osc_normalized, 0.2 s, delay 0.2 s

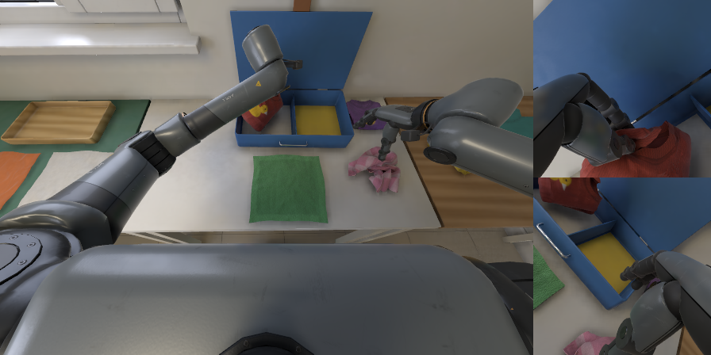R 437 -295 172, 0 0 -100, 96 27 0, 96, tips 17 -13 122, 29 106 123, 6 107 125, -18 107 121. L 686 -6 171, 16 0 -99, -99 -1 -16, 2, tips 15 -36 124, 24 -54 125, 6 -55 126, -13 -47 121. Base. Head 0 63. Camera 114 0 571, 45 0 -89, 0 -100 0

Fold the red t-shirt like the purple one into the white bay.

[0.000, 0.000, 0.000, 0.000, 0.000, 0.000, -1.00, 0.000, 0.000, 0.000, 0.000, 0.000, 0.000, 0.000, 0.000, 0.000, 0.000, 0.000, 0.000, -0.052, 0.061, 0.148, 0.004, -0.054, -0.001, 1.00, 0.000, 0.000, 0.000, 0.000, 0.000, 0.000, 0.000, 0.000, 0.000, 0.000, 0.000, 0.000, 0.000, 0.000, 0.000, 0.000, 0.000]
